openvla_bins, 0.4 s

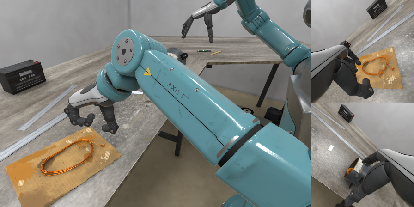R 175 -276 754, -5 84 54, -90 -27 34, 96, tips 15 -12 123, 21 106 124, 4 106 125. L -143 60 415, -10 83 55, 97 20 -12, 27, tips 16 -18 106, 16 -77 108, 7 -43 74. Camera 405, 5 -84 -54

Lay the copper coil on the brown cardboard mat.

done
